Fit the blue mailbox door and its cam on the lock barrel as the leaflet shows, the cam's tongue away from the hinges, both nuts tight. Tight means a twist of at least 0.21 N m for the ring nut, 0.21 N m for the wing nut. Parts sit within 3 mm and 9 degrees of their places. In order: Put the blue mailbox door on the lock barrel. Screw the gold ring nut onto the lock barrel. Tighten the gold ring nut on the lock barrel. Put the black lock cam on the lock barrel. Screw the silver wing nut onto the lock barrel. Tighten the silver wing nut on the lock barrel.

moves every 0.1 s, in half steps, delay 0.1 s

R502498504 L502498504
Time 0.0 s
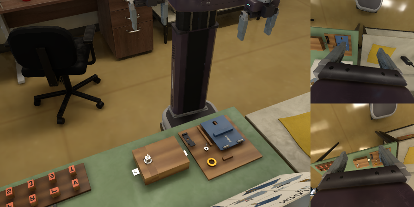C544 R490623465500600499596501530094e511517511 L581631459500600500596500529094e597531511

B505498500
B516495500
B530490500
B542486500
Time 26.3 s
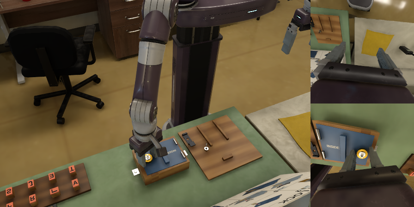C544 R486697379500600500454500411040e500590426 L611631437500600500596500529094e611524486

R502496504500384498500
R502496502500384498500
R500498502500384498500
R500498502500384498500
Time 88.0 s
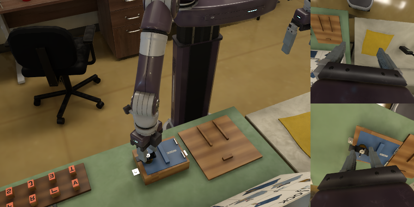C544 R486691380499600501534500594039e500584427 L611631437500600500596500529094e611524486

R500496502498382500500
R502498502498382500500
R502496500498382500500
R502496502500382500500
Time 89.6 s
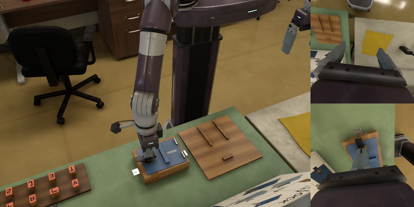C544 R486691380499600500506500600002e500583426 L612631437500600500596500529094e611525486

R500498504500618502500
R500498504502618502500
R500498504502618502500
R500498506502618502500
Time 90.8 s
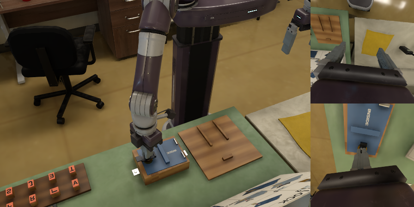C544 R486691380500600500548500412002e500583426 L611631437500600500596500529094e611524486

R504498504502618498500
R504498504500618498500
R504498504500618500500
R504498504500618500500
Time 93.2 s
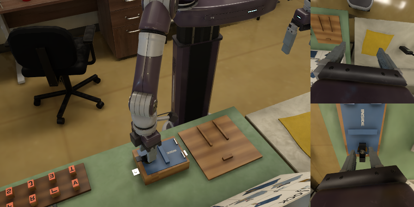C544 R486691380501600501570500429039e500584426 L611631437500600500596500529094e611525486

R500496502498432500500
R502496502500476500500
hold
hold
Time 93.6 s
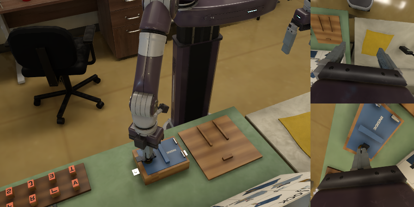C544 R486691380500600502589501454002e500584426 L611631437500600500596500529094e611525486

hold
hold
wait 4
R500496502500520500500
R500496502500538500500
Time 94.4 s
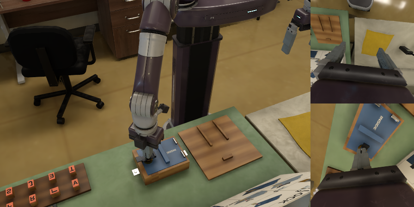C544 R486691380501600502584500445002e500584426 L611631437500600500596500529094e611525486

R500496502498544500500
R500496502500546500500
R500496502500546500500
R500496502500546502500
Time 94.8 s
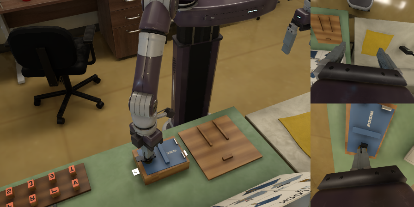C544 R486691380501600501564500423002e500584426 L612631437500600500596500529094e611525486

R500496502500546502500
R500496502500544502500
R500496504498528500500
hold
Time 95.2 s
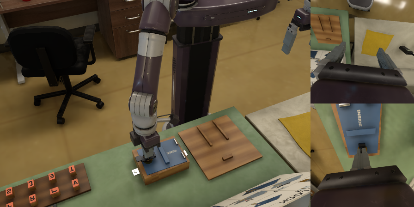C544 R486691380502600500540500409002e499584427 L612631437500600500596500529094e611525486

hold
hold
R500496504500500502520
hold
hold
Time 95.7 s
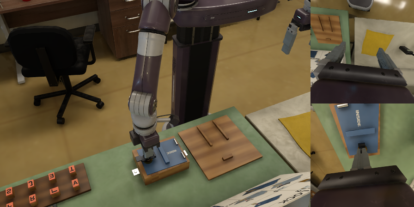C544 R486690380501600500541500409023e499583427 L611631437500600500596500529094e611524486

R502498504
hold
hold
hold
R502490502
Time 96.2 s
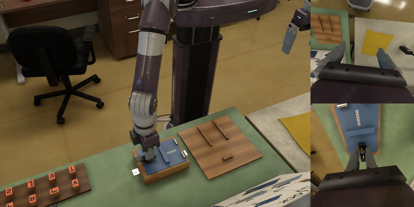C544 R486690380501600501540500408022e500583427 L611631437500600500596500529094e611525486

R502480502
R502456504
R502432506500500500537
R505416514
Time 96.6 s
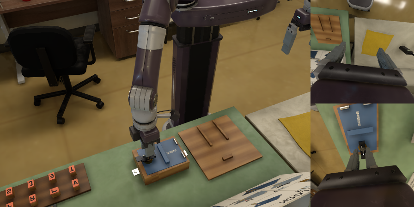C544 R487682380501600500540500408024e500576428 L611631437500600500596500529094e611525486

R511408522
R518412535
R520422545
R522446547
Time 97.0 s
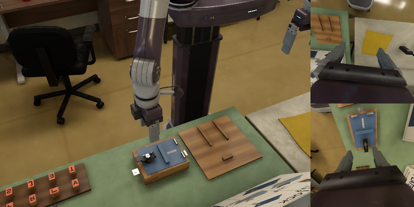C544 R490664386501600500540499408059e503557434 L612631437500600500596500529094e611525486

R520470545
R515488533
R509494520
hold
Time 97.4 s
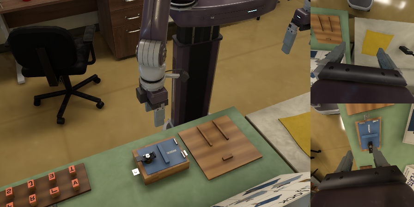C544 R493660393501600500540500408059e505551438 L611631437500600500596500529094e611525486

R502498504
hold
hold
hold
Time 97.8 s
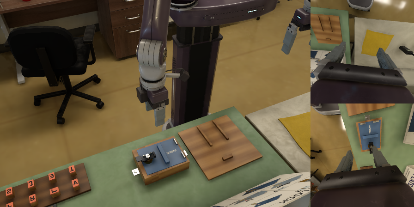C544 R493660393501600501540500408059e505551438 L611631437500600500596500529094e611525486

hold
hold
hold
hold
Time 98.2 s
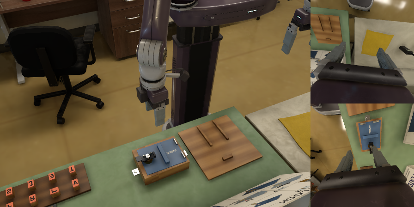C544 R493660393501600501540500408059e505551438 L611631437500600500596500529094e611525486

done
